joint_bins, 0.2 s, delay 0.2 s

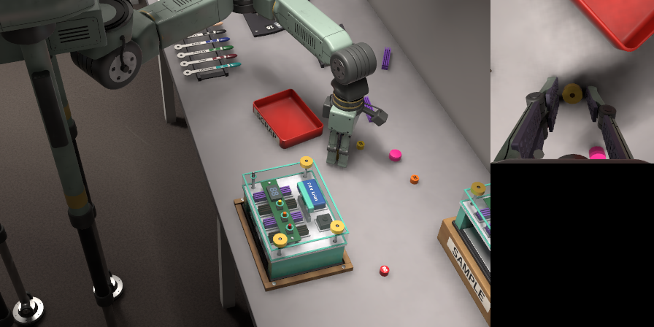R joints -28 92 87 104 87 92 -38, 681 -202 21, 0 0 -100, 62 79 0, 36. Torso joints 618. Base. Camera 164 -1179 1135, 20 65 -73, 96 -29 0

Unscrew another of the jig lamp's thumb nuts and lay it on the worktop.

130 138 115 127 115 138 153 71 128 128 128 128
